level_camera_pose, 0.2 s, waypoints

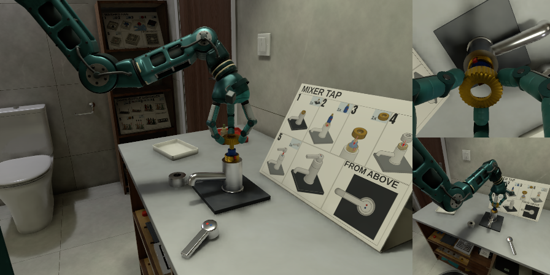R 54 245 752, 0 100 0, -83 0 56, 41, tips 0 -29 152, 25 14 152, -25 14 152. Camera 1229, -1 31 95, 100 4 0
R513561438500600500417500556041t500500500i500500500m500500500

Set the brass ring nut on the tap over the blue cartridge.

R513566438500600500417500556026t500510496i486492494m515491494
